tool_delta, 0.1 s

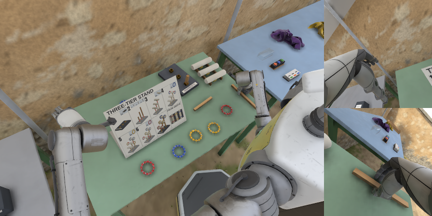R 573 1017 829, 1 100 -1, 84 0 54, 31, tips 15 27 134, 25 74 135, 7 74 135, -11 74 131. L -301 661 363, -29 93 24, 71 37 -60, 104, tips 9 10 133, 25 -112 135, 6 -113 135, -11 -113 131. Base. Camera 1038, 3 83 56, 100 -4 0

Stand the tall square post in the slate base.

R500500506500500499501t500500500i500500500r500500500 L500500500 B500500500
